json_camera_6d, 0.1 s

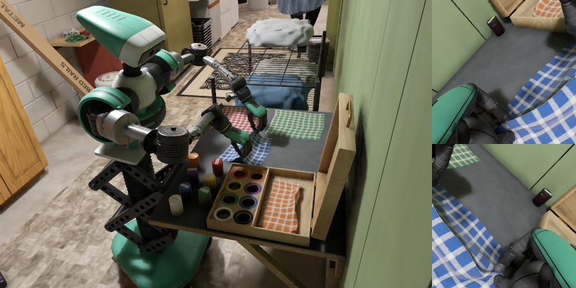R 105 35 1358, 8 81 58, 99 2 -16, 0, tips 16 41 123, 21 56 125, 4 56 125, -13 51 122, -28 54 109. L 183 -65 1500, 6 85 52, -80 -27 54, 0, tips 16 -41 123, 22 -56 125, 4 -55 125, -13 -51 122, -28 -52 109. Base. Camera 837, -8 -83 -55
{"right": {"position": [0.105, 0.035, 1.358], "rotation": [0.140, -0.584, 0.800, 0.987, 0.015, -0.162], "gripper": 0.000, "thumb": [0.016, 0.041, 0.123], "index": [0.021, 0.056, 0.125], "middle": [0.004, 0.056, 0.125], "ring": [-0.013, 0.051, 0.122], "little": [-0.028, 0.054, 0.109]}, "left": {"position": [0.183, -0.065, 1.500], "rotation": [-0.602, 0.446, -0.662, -0.796, -0.268, 0.543], "gripper": 0.000, "thumb": [0.016, -0.041, 0.123], "index": [0.022, -0.056, 0.125], "middle": [0.004, -0.055, 0.125], "ring": [-0.013, -0.051, 0.122], "little": [-0.028, -0.052, 0.109]}, "base": [0.000, 0.000, 0.000]}

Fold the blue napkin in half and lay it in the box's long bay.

{"right": {"position": [0.105, 0.034, 1.358], "rotation": [0.140, -0.584, 0.800, 0.987, 0.015, -0.162], "gripper": 0.000, "thumb": [0.016, 0.046, 0.121], "index": [0.021, 0.052, 0.124], "middle": [0.004, 0.054, 0.124], "ring": [-0.013, 0.051, 0.122], "little": [-0.028, 0.054, 0.109]}, "left": {"position": [0.183, -0.067, 1.499], "rotation": [-0.602, 0.446, -0.662, -0.796, -0.268, 0.543], "gripper": 0.000, "thumb": [0.016, -0.047, 0.121], "index": [0.021, -0.050, 0.123], "middle": [0.005, -0.053, 0.124], "ring": [-0.013, -0.050, 0.122], "little": [-0.028, -0.053, 0.109]}, "base": [0.000, 0.000, 0.000]}
